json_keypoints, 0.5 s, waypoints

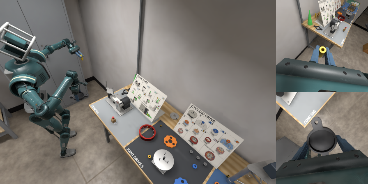R 385 -291 280, -1 0 -100, -18 -98 0, 91. L 462 247 352, 57 -58 -58, -72 -70 -1, 19. Base. Camera 515 -1216 1088, 29 68 -67, 93 -36 5
{"right": {"points": [386.0, -291.3, 400.3, 395.1, -236.7, 280.2, 374.9, -345.9, 280.4]}, "left": {"points": [393.1, 316.9, 420.7, 448.0, 233.4, 351.5, 475.8, 260.5, 351.7]}, "base": [0.0, 0.0, 0.000]}

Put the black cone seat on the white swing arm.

{"right": {"points": [385.7, -290.4, 401.1, 393.6, -240.5, 281.1, 375.9, -339.8, 281.0]}, "left": {"points": [393.1, 317.9, 419.7, 451.5, 237.8, 350.6, 472.2, 258.0, 350.7]}, "base": [26.2, 39.7, -0.052]}
